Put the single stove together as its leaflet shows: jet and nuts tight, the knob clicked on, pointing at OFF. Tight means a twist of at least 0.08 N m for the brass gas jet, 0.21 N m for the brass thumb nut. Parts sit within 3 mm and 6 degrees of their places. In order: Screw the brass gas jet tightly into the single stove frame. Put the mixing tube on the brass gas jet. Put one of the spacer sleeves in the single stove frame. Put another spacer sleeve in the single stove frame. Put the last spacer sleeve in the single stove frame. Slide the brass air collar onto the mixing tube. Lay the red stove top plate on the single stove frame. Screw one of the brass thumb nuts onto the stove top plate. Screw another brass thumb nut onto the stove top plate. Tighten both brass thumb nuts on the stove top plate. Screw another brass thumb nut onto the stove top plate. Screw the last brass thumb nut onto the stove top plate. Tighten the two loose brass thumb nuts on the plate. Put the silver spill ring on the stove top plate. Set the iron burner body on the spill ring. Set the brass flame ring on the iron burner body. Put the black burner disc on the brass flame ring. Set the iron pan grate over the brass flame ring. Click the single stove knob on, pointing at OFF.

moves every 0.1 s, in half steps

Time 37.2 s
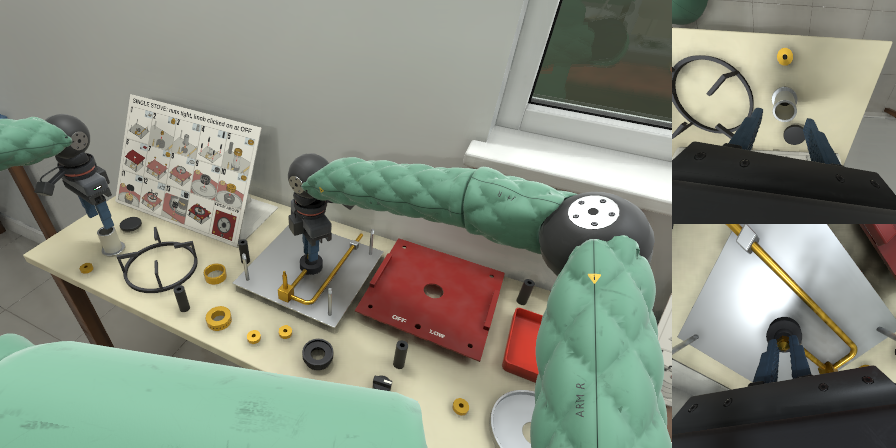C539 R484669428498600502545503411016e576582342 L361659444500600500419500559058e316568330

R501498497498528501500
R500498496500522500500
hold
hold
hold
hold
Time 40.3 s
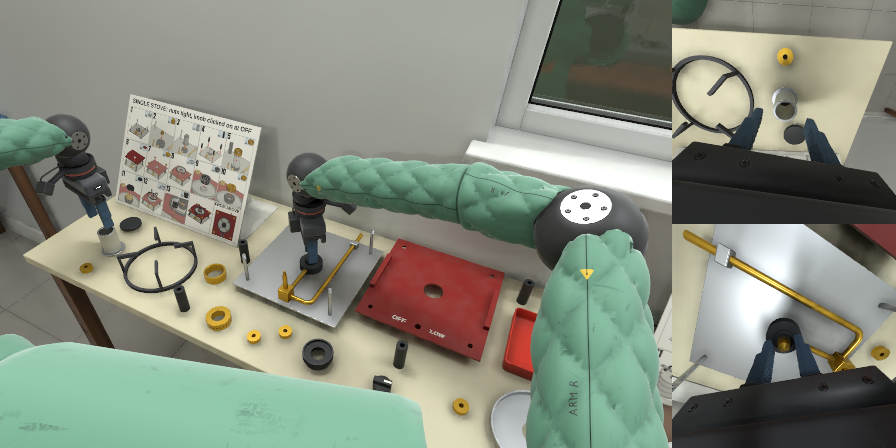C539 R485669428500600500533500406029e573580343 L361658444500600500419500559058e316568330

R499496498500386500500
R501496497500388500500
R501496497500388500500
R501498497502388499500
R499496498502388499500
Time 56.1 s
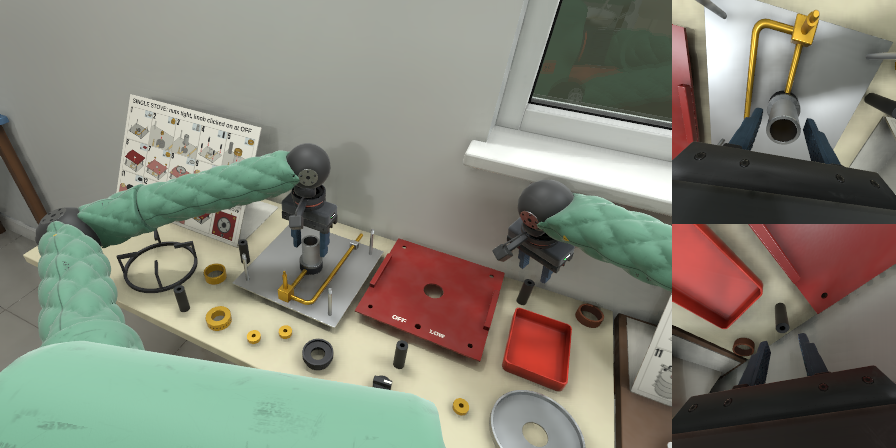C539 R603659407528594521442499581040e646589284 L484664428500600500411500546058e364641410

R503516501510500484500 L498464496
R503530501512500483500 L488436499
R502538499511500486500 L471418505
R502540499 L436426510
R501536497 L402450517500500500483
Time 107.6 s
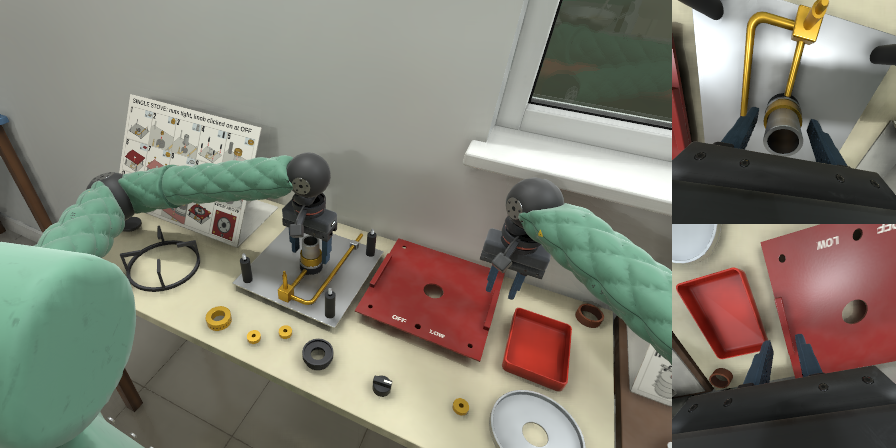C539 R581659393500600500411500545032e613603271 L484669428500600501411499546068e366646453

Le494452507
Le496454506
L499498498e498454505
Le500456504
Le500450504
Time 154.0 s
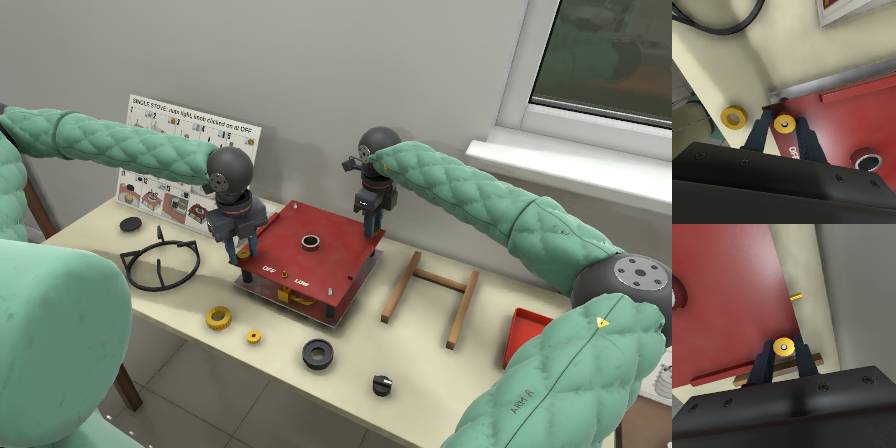C539 R520660439500600500562500578027e583595330 L449660417500600500577500564036e326599440

R499496498500608500500e490484507 L501496497500386500500
R499496498500592500510 L501496497500388500500
R501496497500518500509 L501496497500390500500e505494502
R501496497500440500500 L499498498500386500500
R501496497500400500500 L501496497500388500500e507494501
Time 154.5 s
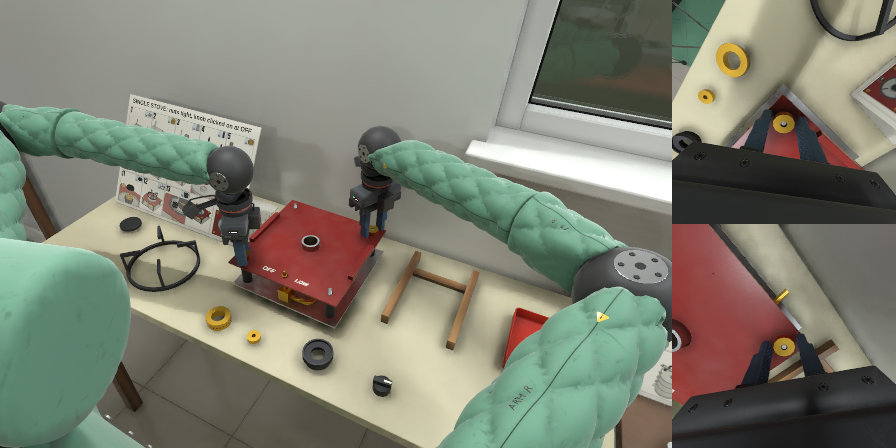C539 R520660439500600500574500567036e583592330 L449660417500600500483500599036e326598440

R500496496500392500500 L501498497500386500500
R500496496500392500500 L501496497500388500500
R501498497500392500500e496524511 L498496496500388500500e503496501
R499498498500392500500 L499496498500388500500
R499496498500394500500 L501496497500390500500
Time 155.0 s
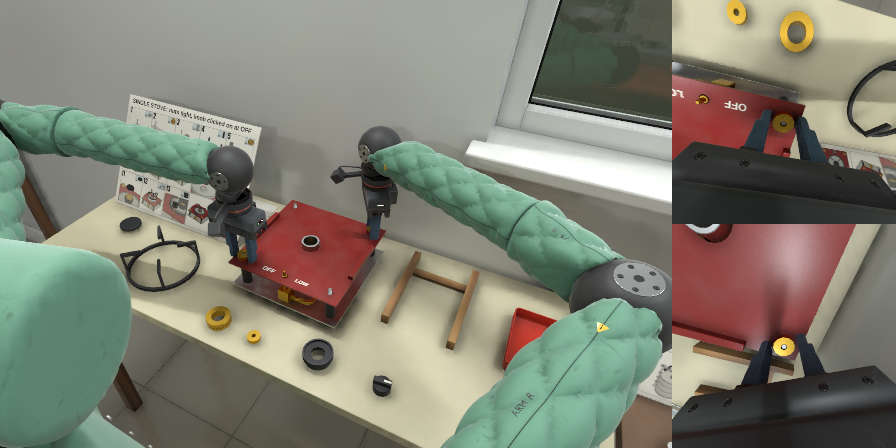C539 R520660439500600500483500599036e584597330 L449660417500600500406500535036e326597440

R501498497500392500500 L501498497500388500500e505496502
R501496497500394500500 L501498497500390500500
R498496496500390500500e495518509 L501496497500388500500e505494502
R498496496500392500500 L498496496500404500483
R499496498500392500500 L499496498500480500500
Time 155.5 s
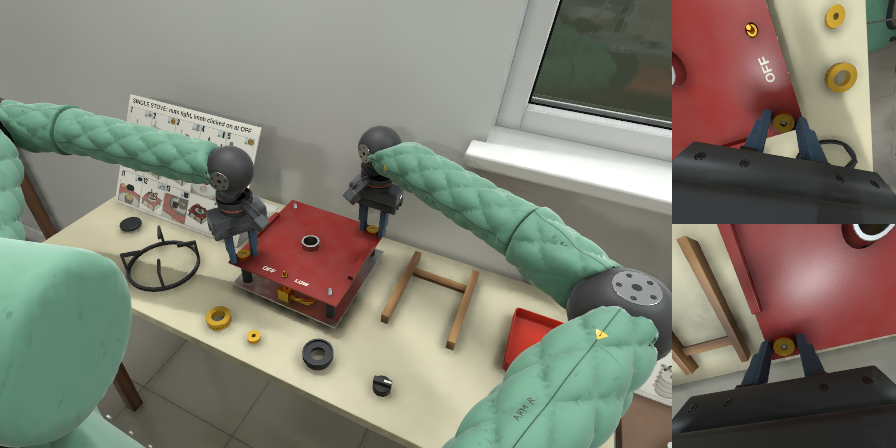C539 R520660439500600500412500548036e584601330 L449660417500600500414500449036e326596440

R501498497500392500500 L501498497500562500500e506504504
R501498497500394500500 L501498497500604500500
R501498497500400500500 L500498496502606499500
R499496498500436500500 L500498496502566499500e505500502
L500496496500524500500
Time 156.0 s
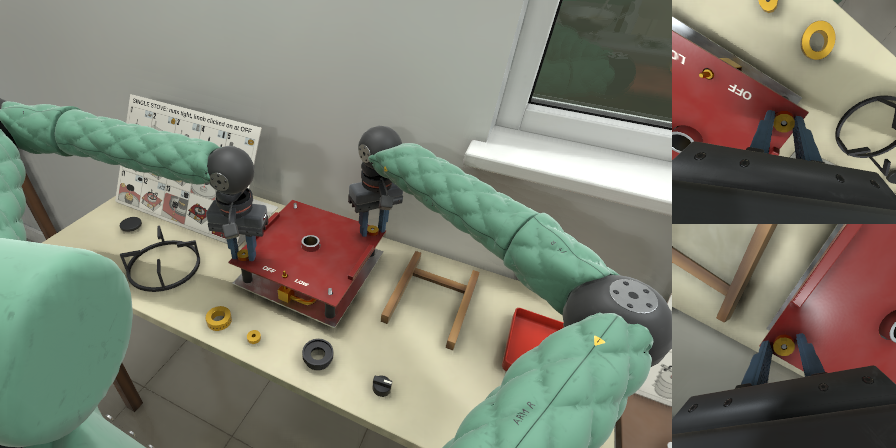C539 R520660439500600499407500462036e585605331 L449660417500600500401500516027e326596440

hold
hold
R501498497502546499482e495496504 L498498496500546500500
R501498497502590499500 L498498496500592500500
R500496496500610500500 L498498496500610500500
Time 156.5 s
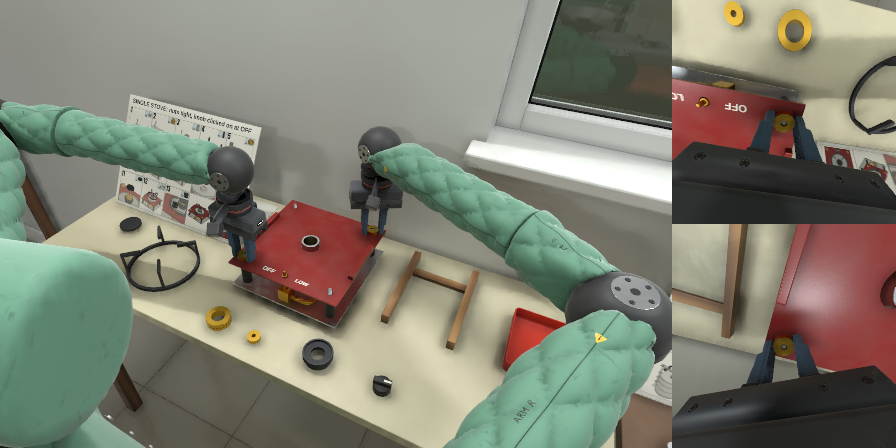C539 R520660439500600500400500504026e585603330 L449660417500600500417500556027e326597440

R500496496500610500500 L498498496500612500500e508508503
R500496496500612500500 L498498496500614500500
R500496496500610500500e493494508 L498498496500612500500
R500496496500612500500 L498496496501612502500
R498496496501612502500 L498496496501612502500e504504505
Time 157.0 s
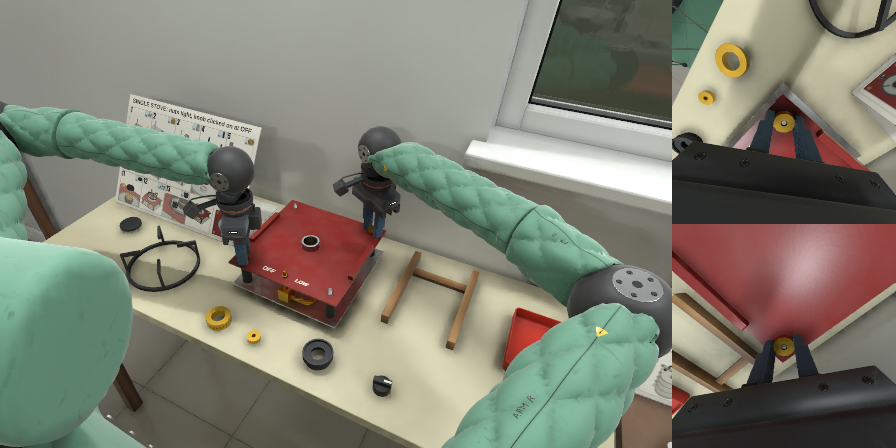C539 R520660439500600500452500588026e584600330 L449660417500600500507500600027e326599440

R500496496501610502500e494490505 L498496496500612500500
R498496496500608500500 L498496496500612500500
R498496496500610500500 L498496496501612502500e507506506
R498496496500610500500 L499496498501612502500
R501496497500610500500 L499496498500610500500e504504503
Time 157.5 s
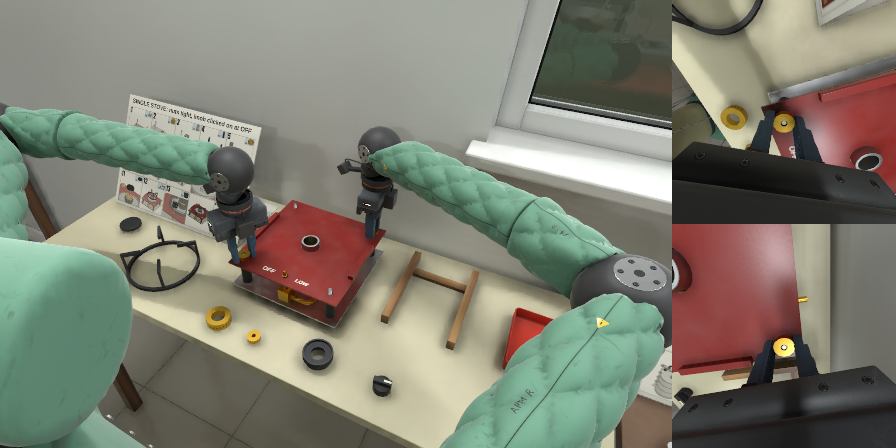C539 R520660439500600500549500587027e583595330 L449660417500600500590500545027e326600441

R501496497500610500500 L499496498500614500500
R500496496500592500500 L499496498500610500500e508504503
R498496496500570500500 L499496498500610500500
R499496498500552500500 L499496498502612499500
R501496497500538500500 L499496498502606499500e505504502
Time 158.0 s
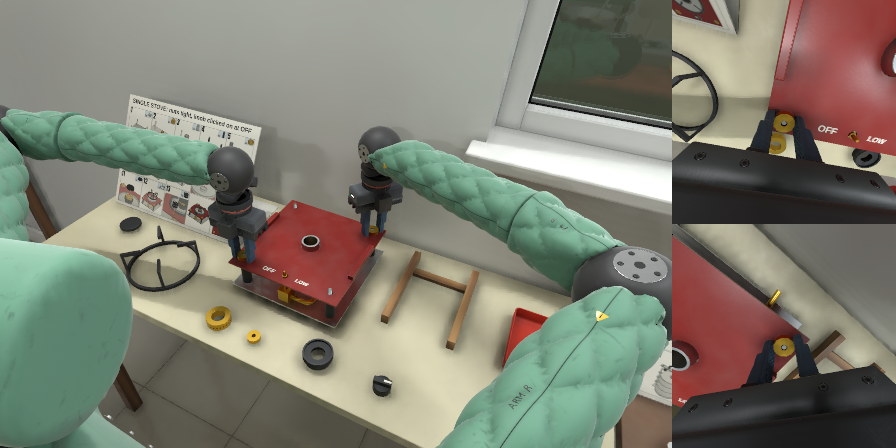C539 R520660439500600500593500538027e583592330 L449660417500600500585500447027e326601441

R500496496500524500500 L499496498500592500500
L501496497500570500500
L501496497500550500500
L501496497500536500500
L501496497500520500500
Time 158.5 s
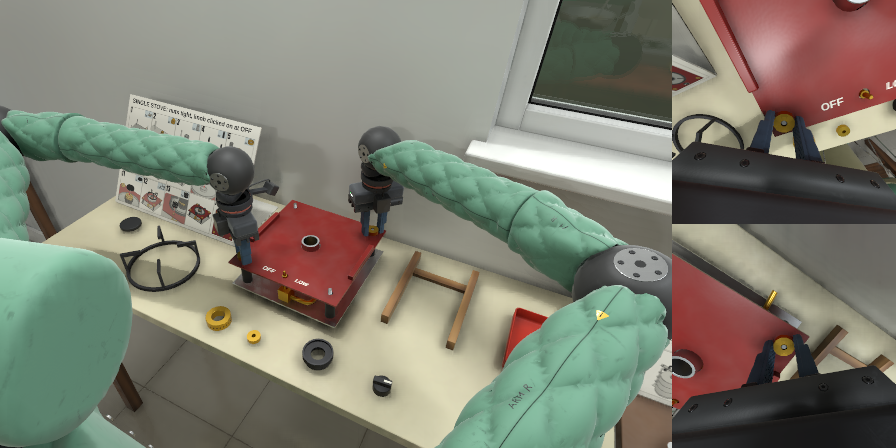C539 R520660439500600500595500531027e583592330 L449660417500600500546500411027e326602441

hold
hold
R499496498500500500510 L501496497500518500500e505496502
R499496498500494500509 L501496497500534500500
R499496498500456500500e495512509 L501496497500526500500
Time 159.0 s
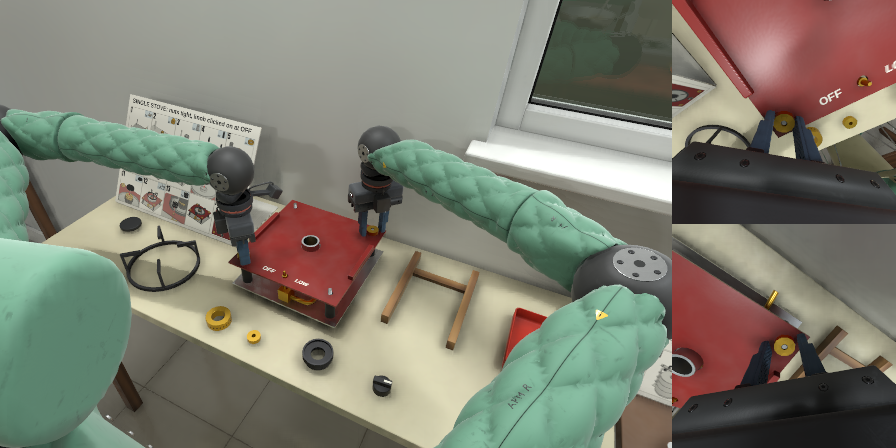C539 R520660439500600500593500536036e583592330 L449660417500600500531500405027e326601441

R501496497501416502500 L501496497500510500500
R501496497501396502500
R501498497502392499500
R501498497502390499500e496522511
R500498496500400500500
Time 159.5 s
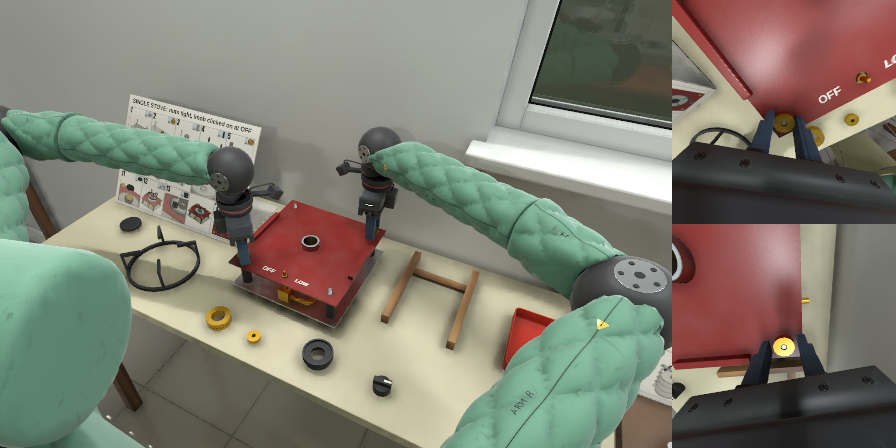C539 R520660439500600500523500597036e584596330 L449660417500600500530500404027e326601441

R499496498500438500500
R499496498500478500500
hold
R500496496500500500482
hold
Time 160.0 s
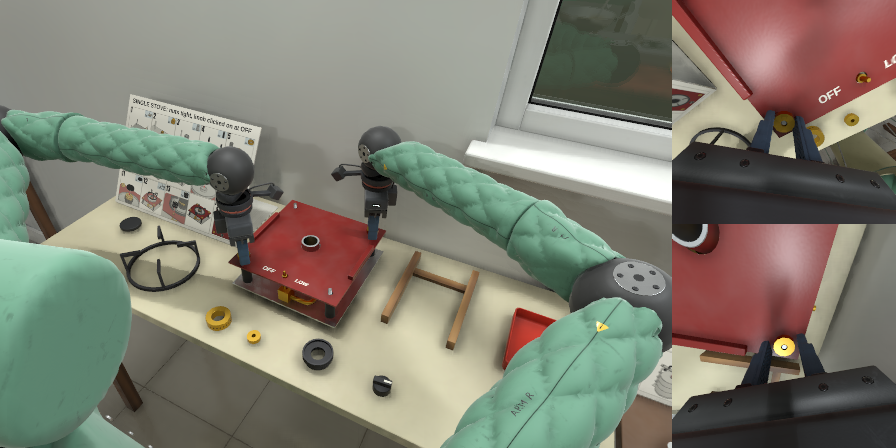C539 R520660439500600500505500600027e584597330 L449660417500600500530500404027e326601441

hold
hold
R501496497500504500500
R501496497500520500500
R501496497500534500500
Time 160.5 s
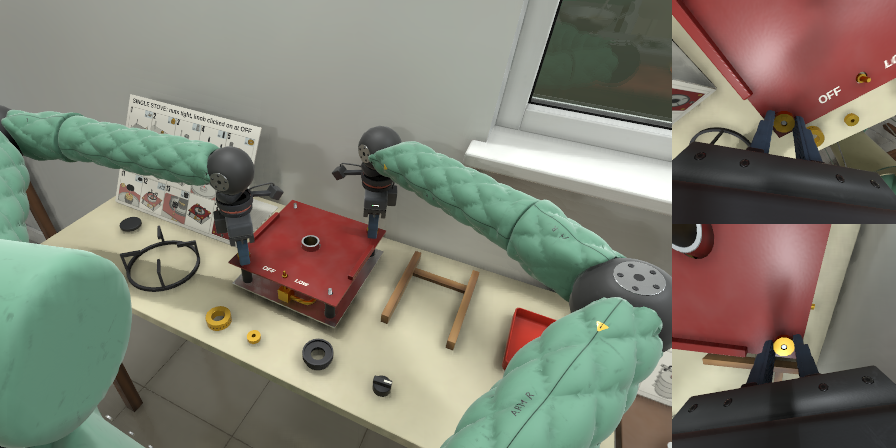C539 R520660439500600500510500600027e584597330 L449660417500600500530500405027e326601441

R501496497500528500500
hold
hold
R499496498500520500500 L501496497500520500500
R499496498500536500500 L501496497500536500500
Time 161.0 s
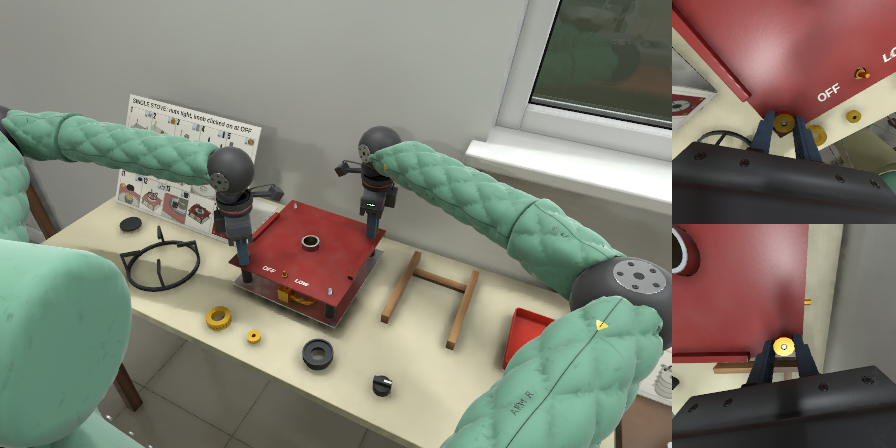C539 R520660439500600500530500595027e584596330 L449660417500600500521500402027e326602441

R499496498500528500500 L501496497500526500500
L501496497500510500500
R501498497502504499500
hold
hold
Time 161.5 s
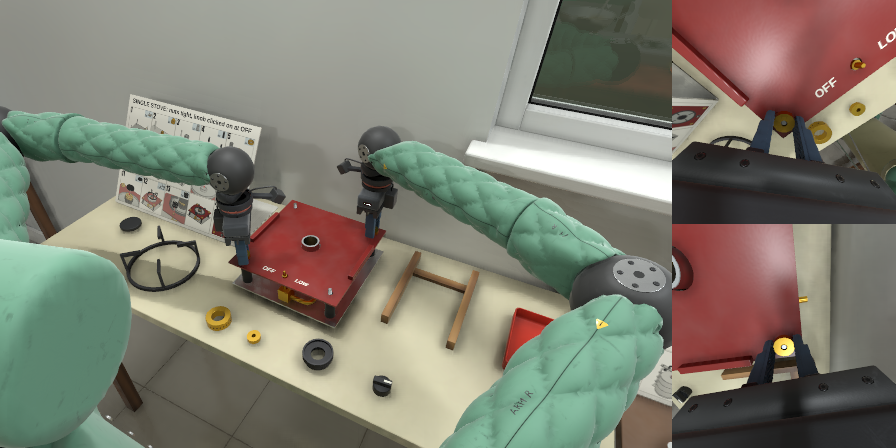C539 R520660439500600500538500592026e584596330 L449660417500600500513500401027e326602441

R501498497500520500500 L501496497500520500500
R501498497500536500500 L501496497500536500500e501496502
R501498497500528500500 L501496497500526500500
hold
L501496497500502500500
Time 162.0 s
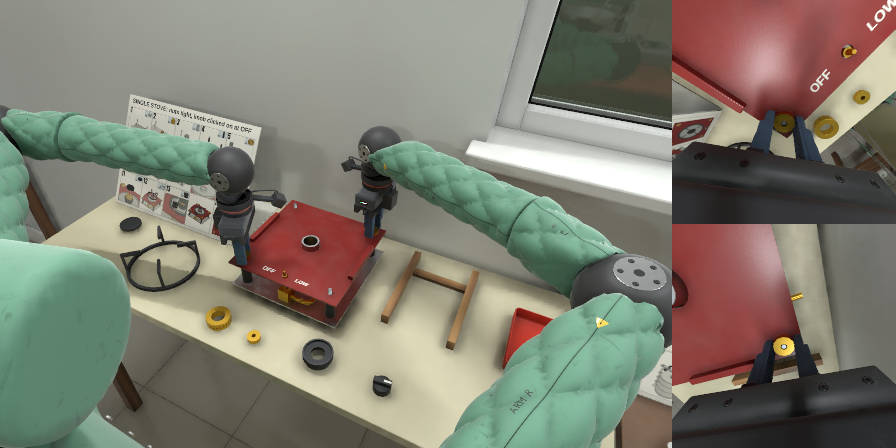C539 R520660439500600500552500585026e583595330 L449660417500600500496500400027e326601441

R499496498
L501496497500498500510
L501496497500486500509
L501496497500470500500
L498496496500438500500
L498496496500410500500
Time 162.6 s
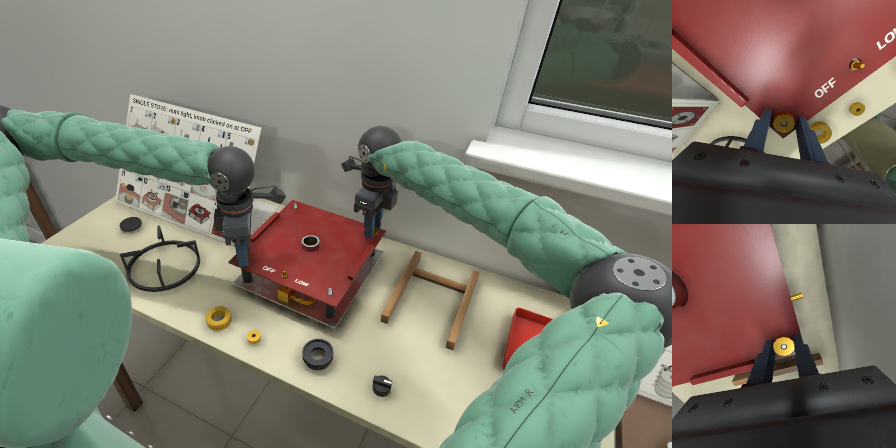C539 R520660439500600500553500585026e583595330 L449660417500600500513500401036e326602441

L501498497500398500500e505496502
L501498497500394500500
L501496497502394499500
L498496496501392502500e504496503
L499496498500394500500
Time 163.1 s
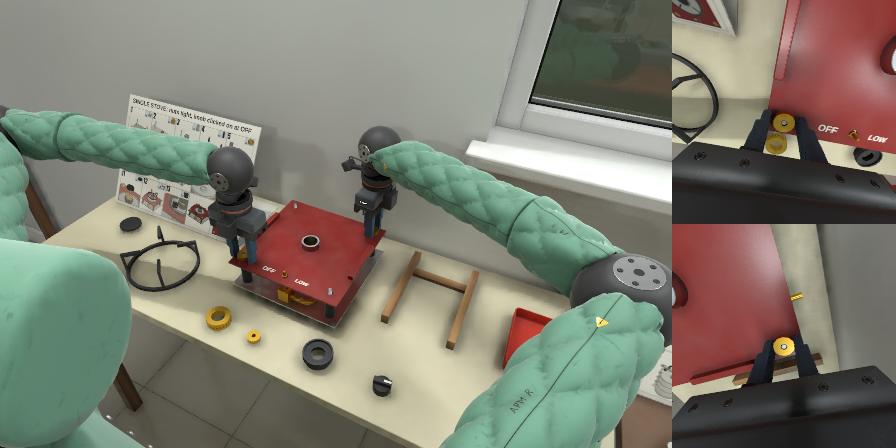C539 R520660439500600499553500585026e583595330 L449660417500600500593500463036e326601441

L501496497500396500500
L501498497500394500500e505496502
L501498497501392502500
L499496498501392502500
L499496498500408500482e503498501
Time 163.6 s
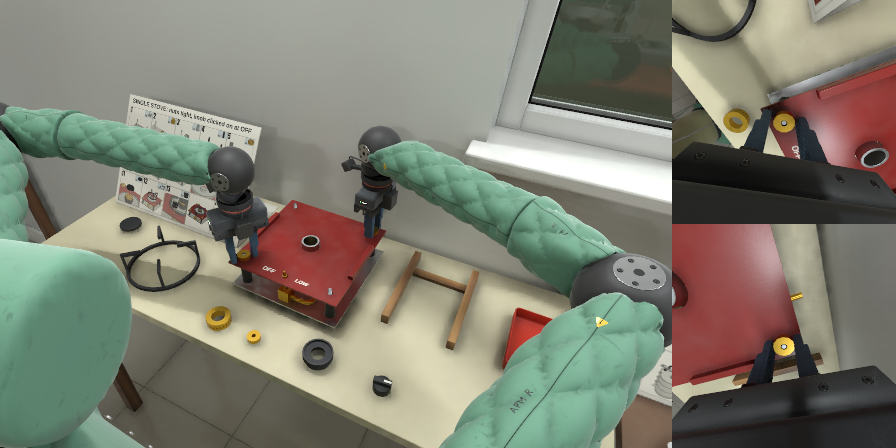C539 R520660439500600499553500585026e583595330 L449660417499600500583500556036e326600441

L499496498500480500500
L500496496500564500500
L500498496500602500500e506506504
L500498496500610500500
L500498496500610500500e502504504
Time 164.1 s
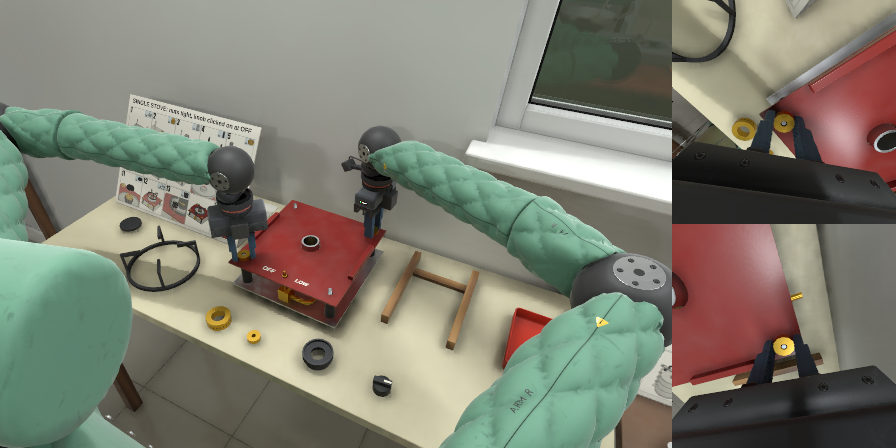C539 R520660439500600499553500585026e583595330 L449660417500600500598500517026e326600441

L500498496500612500500
L500498496500612500500
L498498496500608500500e505504502
L498498496500590500500
L498498496500568500500
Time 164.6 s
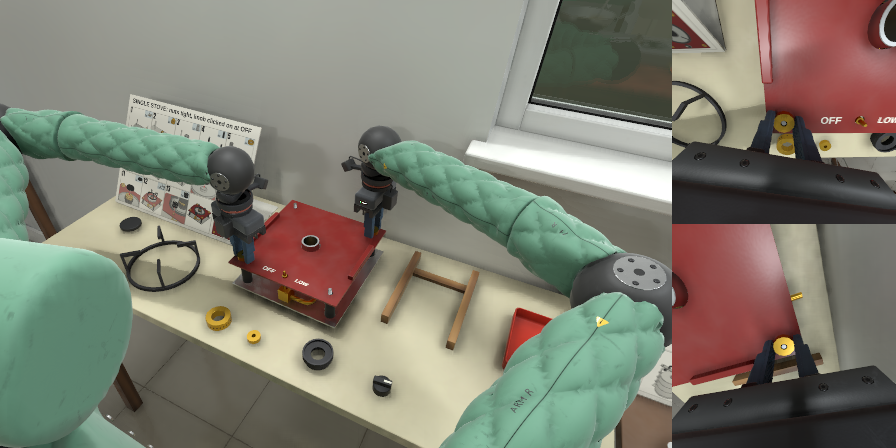C539 R520660439500600499553500585026e583595330 L449660417500600500571500430026e326601441

L498498496500552500500
L498498496500538500500
L498498496500522500500
hold
hold
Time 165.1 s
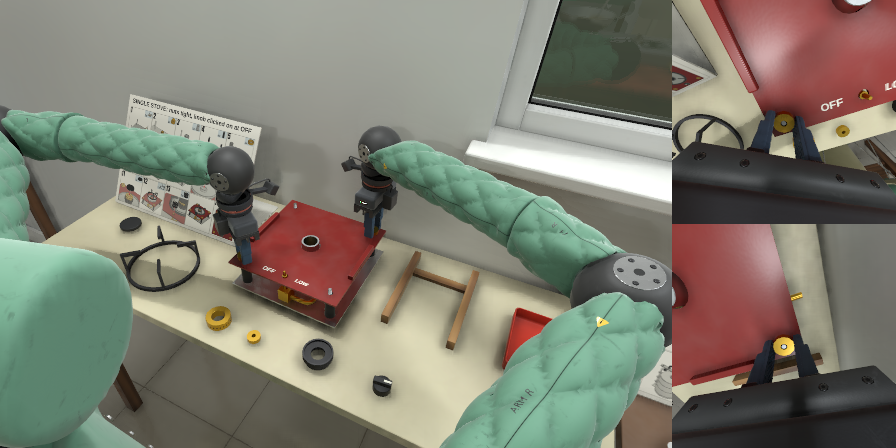C539 R520660439500600499553500585026e583595330 L449660417500600500548500413026e326602441

L498498496500520500500
L498498496500534500500
L498498496500526500500
Le503496501
hold
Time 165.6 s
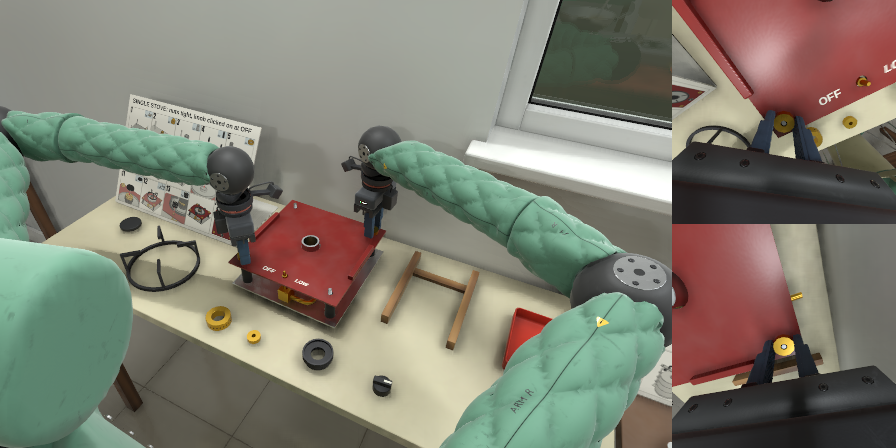C539 R520660439500600499553500585026e583595330 L449660417500600500533500406026e326602441

hold
L498498496500520500500
L498498496500536500500
L498498496500526500500
hold
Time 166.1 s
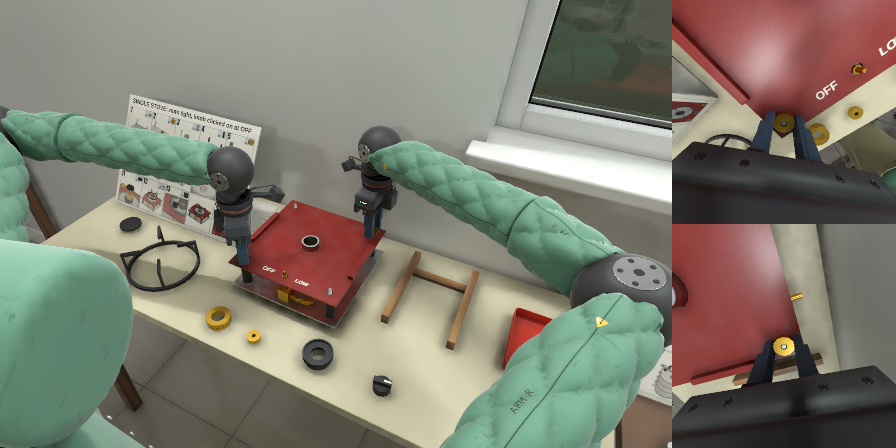C539 R520660439500600499553500585026e583595330 L449660417500600500518500402026e326602441

hold
L498498496500520500500
L498498496500536500500
L498498496501526502500
hold
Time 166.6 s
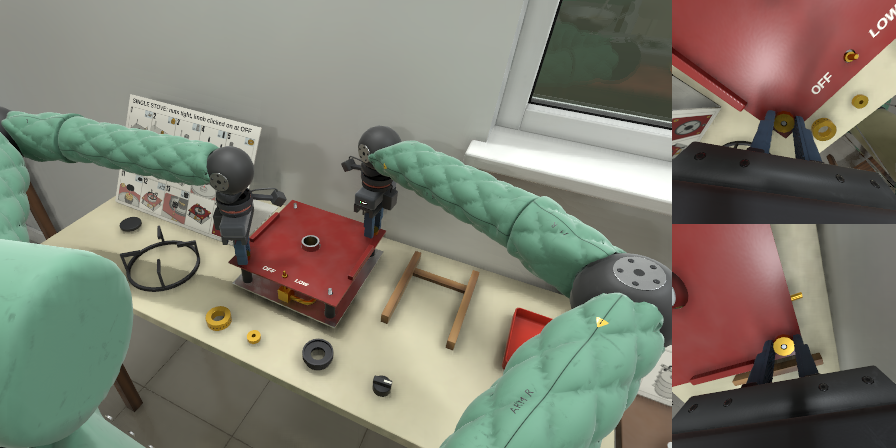C539 R520660439500600499553500585026e583595330 L449660417500600500501500400026e326602441

L498498496500502500500
hold
hold
L499498498
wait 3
L499498498500488500510
L498498496500470500500
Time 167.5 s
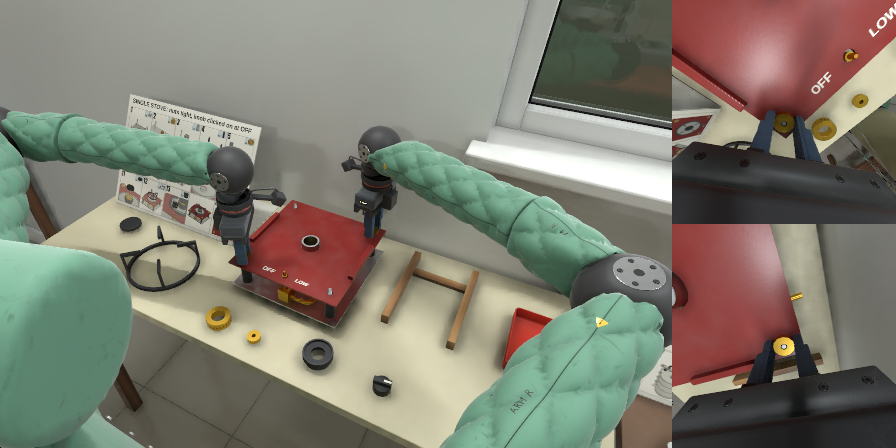C539 R520660439500600499553500585026e583595330 L449660417500600500503500400026e326602441

L498498496501438502500
L498496496500410500500e507496501
L501496497500396500500
L501496497500394500500
L501498497500394500500e504498503
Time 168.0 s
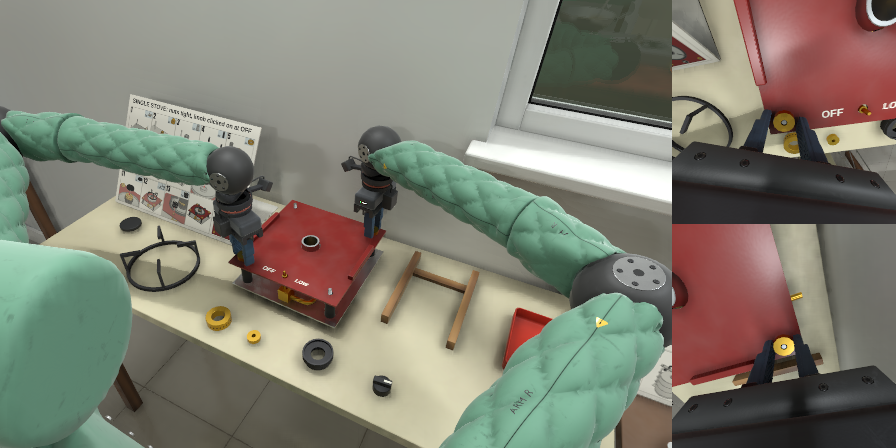C539 R520660439500600499553500585026e583595330 L449660417500600500572500431036e326602441

L501498497500394500500
L501496497500396500500
L499496498500396500500e507498501
L499496498500398500500
L501496497500394500500e505496502
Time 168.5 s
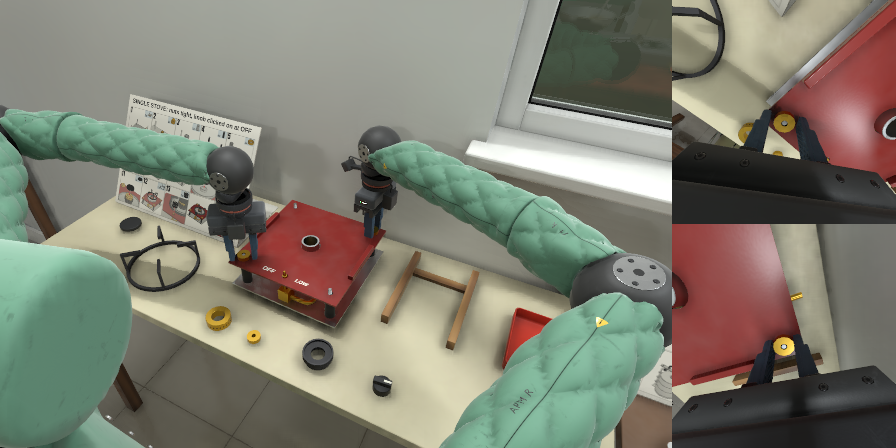C539 R520660439500600499553500585026e583595330 L449660417500600500598500521036e326601441

L501498497501394502500
L501496497501408502482e511494504
L501498497500484500500
L499496498500564500500
L499498498500600500500e504504503
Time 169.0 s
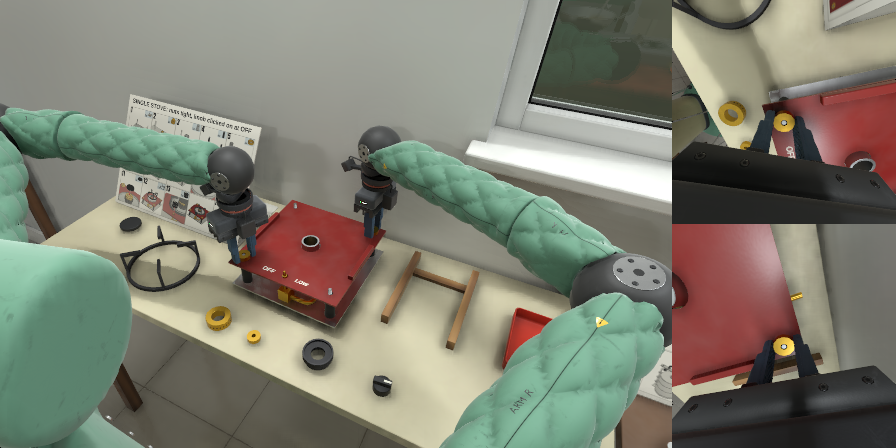C539 R520660439500600500553500585026e583595330 L449660417500600500584500554027e326601441

L499498498500610500500
L499498498500610500500
L499498498500610500500e504506503
L499498498500608500500
L499498498500606500500
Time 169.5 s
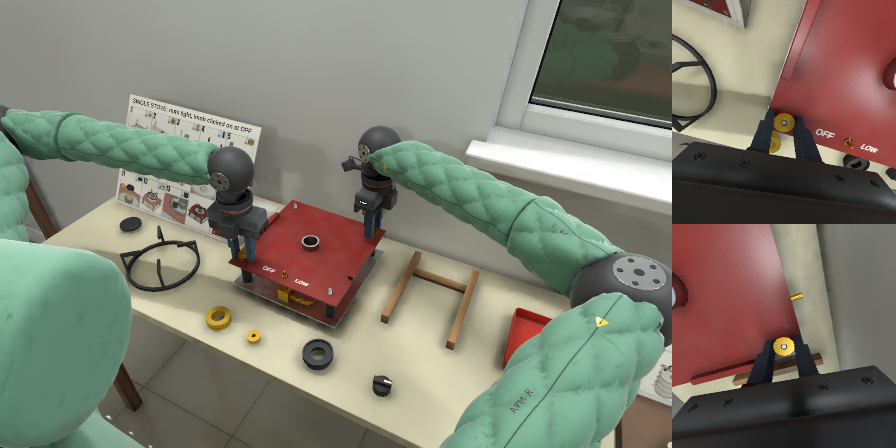C539 R520660439500600500553500585026e583595330 L449660417500600500594500467027e326601441

L501498497500588500500e502504504
L501498497500570500500
L501496497500552500500
L499496498500538500500
L498496496500522500500
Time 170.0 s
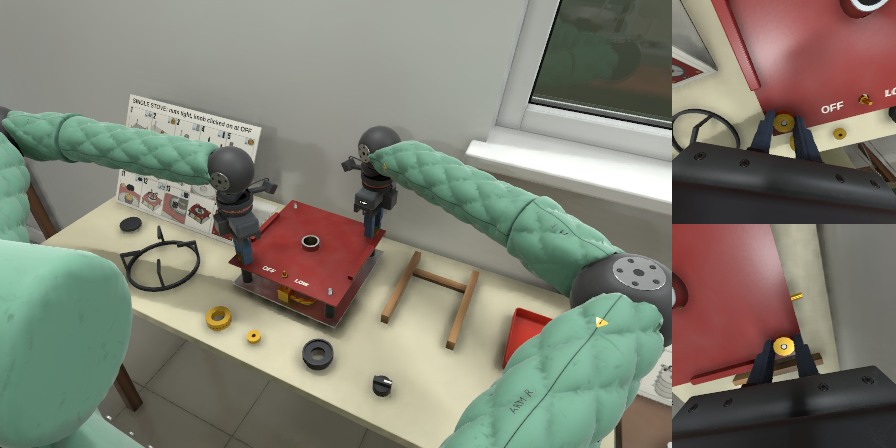C539 R520660439500600499553500585026e583595330 L449660417500600500552500415026e326602441

hold
hold
R499498498501502502510 L501496497500502500510
R499498498501502502509 L501496497500502500509
hold
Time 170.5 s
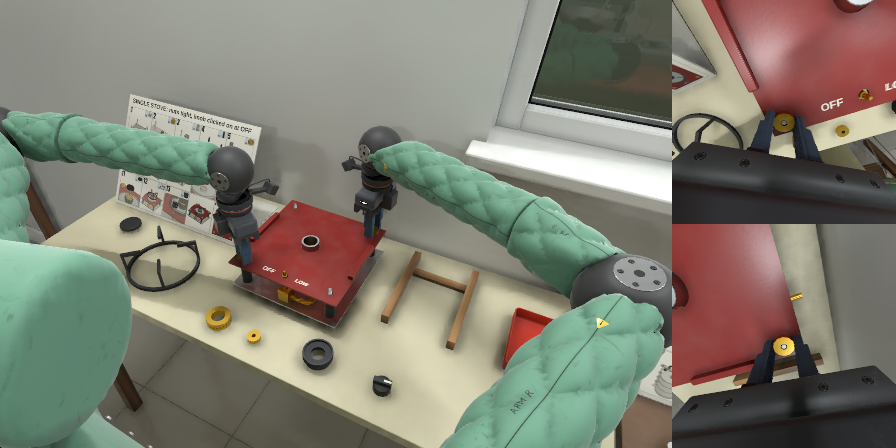C539 R520660439500600500553500585035e583595330 L449660417500600500549500413028e326602441

hold
R501494497
R500482496 L500482496
R497470493 L492468497
R477464475 L461462501502494499500
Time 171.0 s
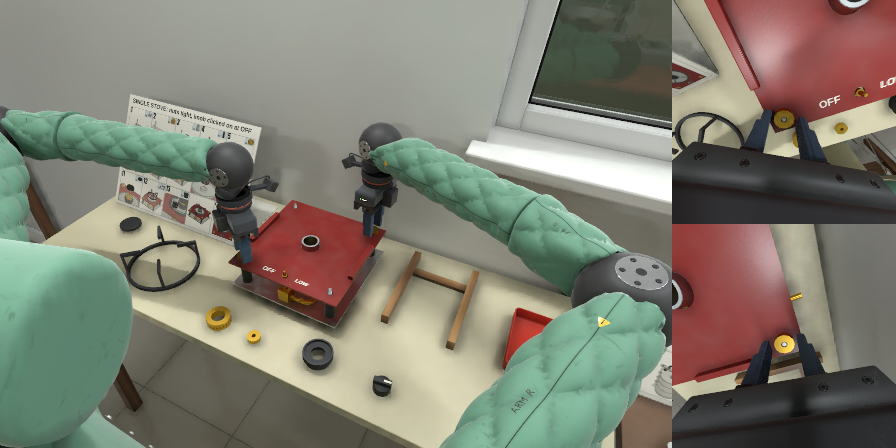C539 R520657439499600500554501584035e583594330 L449657417500600500548500412035e325602441

R454464453502498499510 L426468506502486499510
R431474433 L393480508500476500500
R419488421500496500500 L379494510500470500500
R416500416498496501500e498496501 L375504512501470502500
R417504417498496501500e494492505 L375508512499470503500
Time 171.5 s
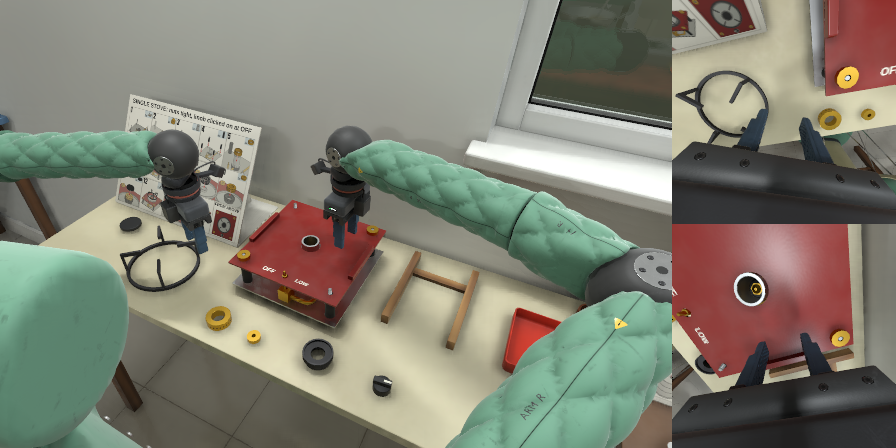C539 R502653422500600501551500586045e585589326 L421654419501600500566500425045e297614422

R415504414498496501500e491492509 L374506515499470503500
R414502415500496500500 L373506516501472502500e404578384
R414502415500496500500 L372506514501472502500
R412504415498496501500 L372508509500470500500
R414504416 L374506508501470502500e440564376
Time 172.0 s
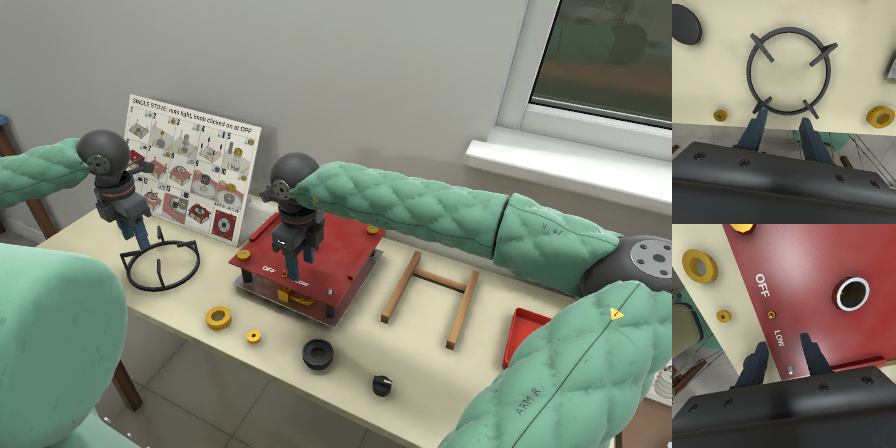C539 R479654400501600501548499588045e582586328 L387656423501600500583499445045e271634388

R418508419498496501500 L377506511501472502500e450562380
R426512427 L386508511501470502500e463552392
R435516436498496501500 L396512509499472503500
R450522450 L415514507499478503500e473500418
R466524465501498502500 L439514506501488502500e472466431
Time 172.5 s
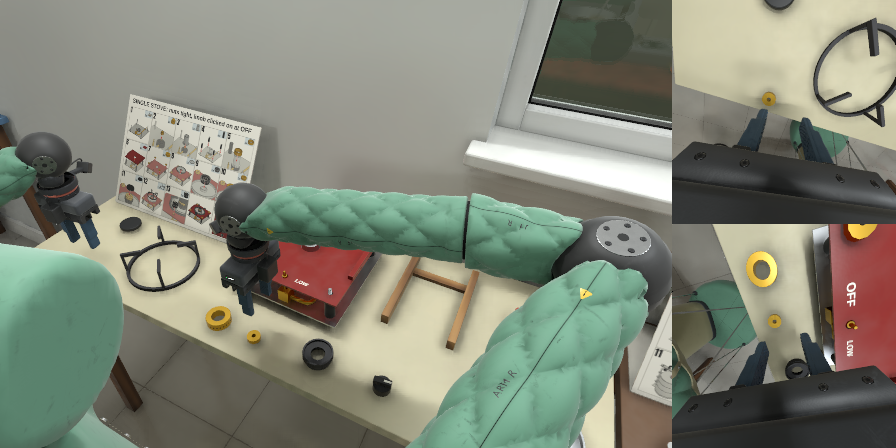C539 R461658382500600500546500589045e576585335 L359659425500600499594500467045e261646359

R481522478 L462512504e478458453
R493516490 L482510500e489472476
R498510496 L493506499e497486493
Le497492499
hold
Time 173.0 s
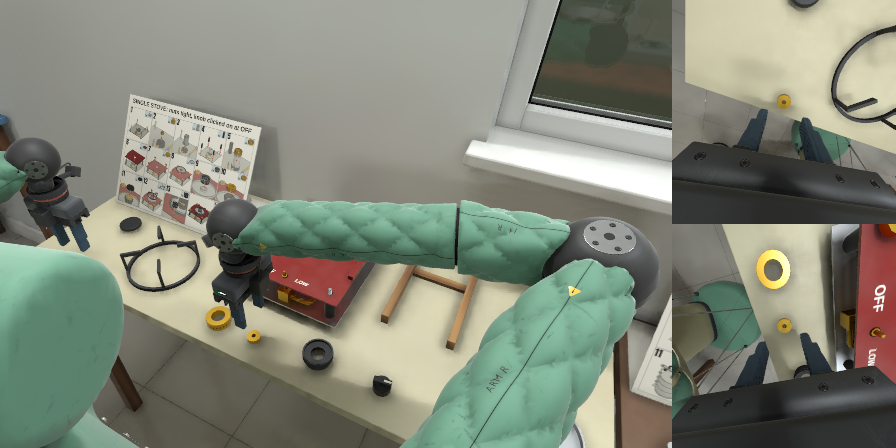C539 R458663379500600500545500589045e575587337 L353662426500600500595500469045e258639351

hold
L499508498e497480499
L500526500e491462491
L500548500
L500562500
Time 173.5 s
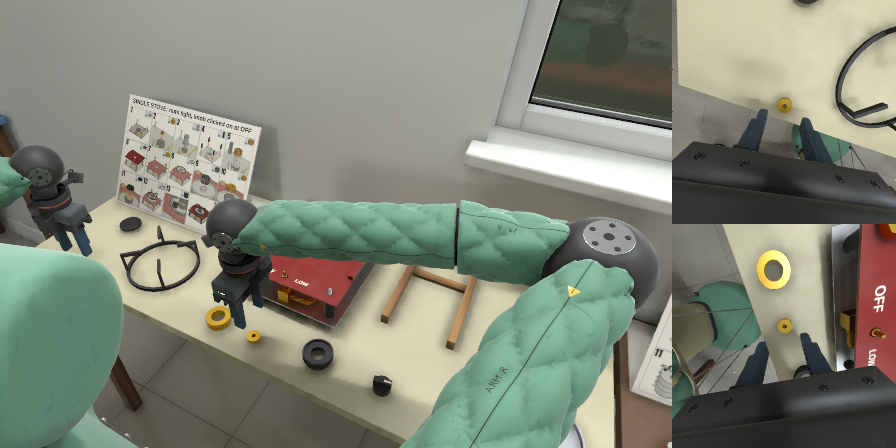C539 R458662379500600500545500589045e575587336 L353668426499600500595500469045e256634349

L498560501e496498491
L497552499e501504497
L499534498
L501518497
L501506497
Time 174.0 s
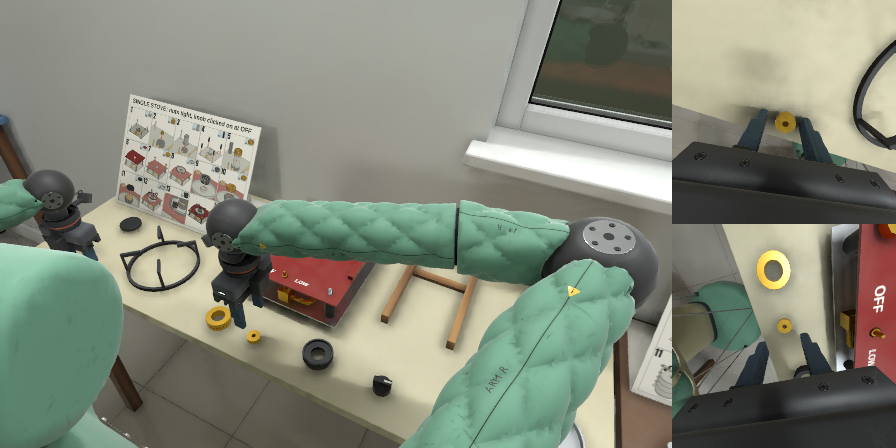C539 R458662379500600500545500589045e575587336 L353681427500600500595500469045e256634347

hold
hold
L501496497500500500477
hold
hold
hold
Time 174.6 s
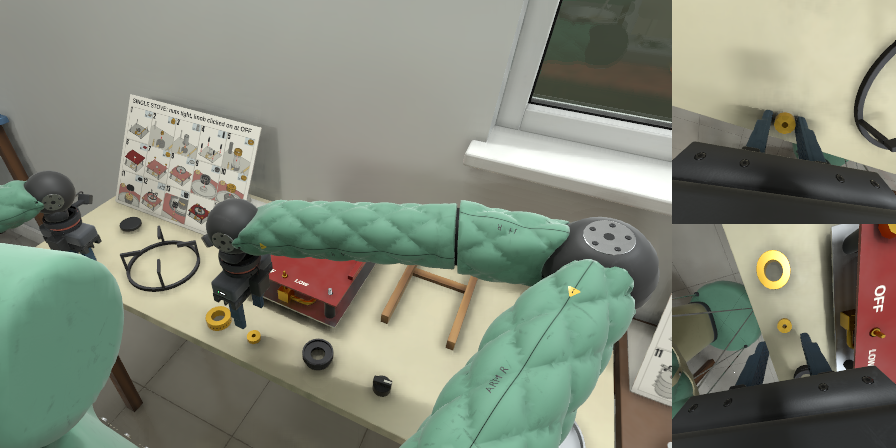C539 R458662379500600500545500589045e575587337 L353681427500600500595500469027e256634347

hold
hold
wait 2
L499482498
L502466499
L513442500e507504530
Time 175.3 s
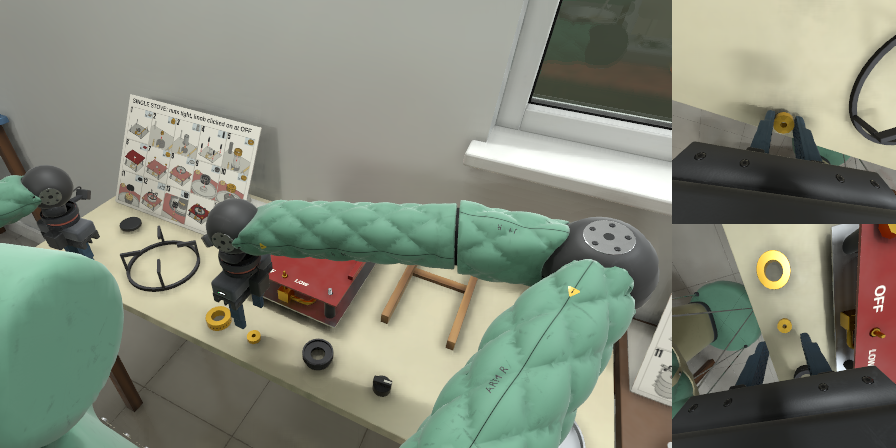C539 R458662379500600500545500589045e575587336 L353678427500600500595500469027e256633347

L528428503500498500500
L540432506500490500500
L547446507500478500500
L550462508500460500500e516490568
L552470507500442500500e519490568
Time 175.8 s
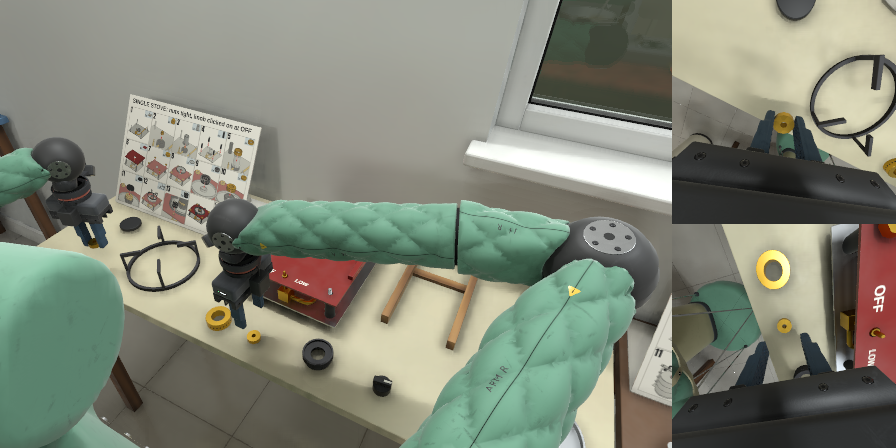C539 R458662379500600500545500589045e575587337 L365663429500600500600500491027e260632362

L556476507500434500500e523488573
L562478509500432500500
L569482512502430499500
L574484512502432499500
L578486512499430498500
